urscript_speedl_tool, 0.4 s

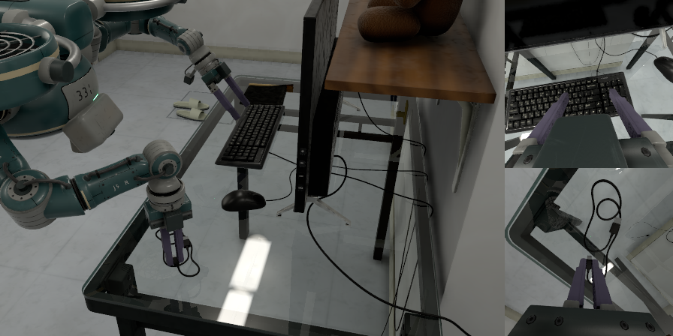R -162 672 728, 1 100 -1, 90 0 43, 10. L -38 592 1253, 59 79 -18, -29 0 -96, 80. Camera 713, 0 53 85, 100 1 0

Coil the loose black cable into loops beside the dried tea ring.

speedl(in_tool([0.043, -0.066, 0.003, 0.01, 0.00, 1.22]), a=5) # right
rq_move(254) # right
speedl(in_tool([0.000, 0.000, 0.000, 0.00, 0.00, 0.00]), a=5) # left
rq_move(0) # left
